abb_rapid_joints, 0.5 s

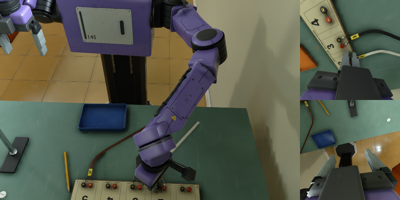R joints 151 44 64 108 -4 -120 98, 391 -165 270, 0 0 -100, 0 -100 0, 94. L joints 102 27 70 57 -41 -102 -62, 647 226 36, 0 -1 -100, -87 50 0, 11. Torso joints 606. Base. Camera 962 253 722, -67 -7 -74, -10 99 -1
T_ROB_R: MoveAbsJ [150.8,43.9,64.4,107.5,-3.9,-120.4,97.7], vmax, fine, tool0;
T_ROB_R: g_MoveTo 94.0;
T_ROB_L: MoveAbsJ [102.2,27.1,70.3,56.8,-41.4,-101.5,-61.5], vmax, fine, tool0;
T_ROB_L: g_MoveTo 10.8;
Set_torso [606.3];
Set_base [0.0,0.0,0.0];

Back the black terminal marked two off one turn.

T_ROB_R: MoveAbsJ [150.9,44.0,64.4,107.6,-3.9,-120.4,97.7], vmax, fine, tool0;
T_ROB_L: MoveAbsJ [106.1,21.7,58.3,50.4,-32.4,-96.6,6.6], vmax, fine, tool0;
T_ROB_L: g_MoveTo 0.2;
